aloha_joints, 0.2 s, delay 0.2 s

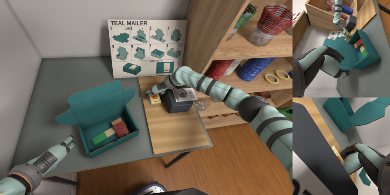R joints 52 44 -53 63 114 -58 -58, 581 -214 27, 23 -3 -97, 19 98 1, 49, tips 13 7 105, 18 69 105, 3 69 105. L joints 9 26 5 131 82 -94 -17, 422 208 171, 48 -4 -88, -39 88 -26, 36, tips 12 -15 104, 18 -64 106, 3 -64 105. Torso joints 314. Base. Camera 230 78 654, 47 -32 -82, -43 -90 11
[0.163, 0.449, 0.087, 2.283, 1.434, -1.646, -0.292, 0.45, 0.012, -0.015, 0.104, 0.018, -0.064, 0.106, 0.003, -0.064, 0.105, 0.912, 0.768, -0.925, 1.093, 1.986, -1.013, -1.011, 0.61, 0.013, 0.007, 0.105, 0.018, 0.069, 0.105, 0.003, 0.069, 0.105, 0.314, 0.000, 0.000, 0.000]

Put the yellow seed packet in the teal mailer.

[0.162, 0.449, 0.087, 2.283, 1.434, -1.646, -0.292, 0.45, 0.012, -0.015, 0.104, 0.018, -0.064, 0.106, 0.003, -0.064, 0.106, 0.945, 0.826, -0.925, 1.181, 1.990, -1.049, -0.916, 0.43, 0.014, 0.024, 0.103, 0.018, 0.057, 0.104, 0.003, 0.062, 0.105, 0.314, 0.000, 0.000, 0.000]
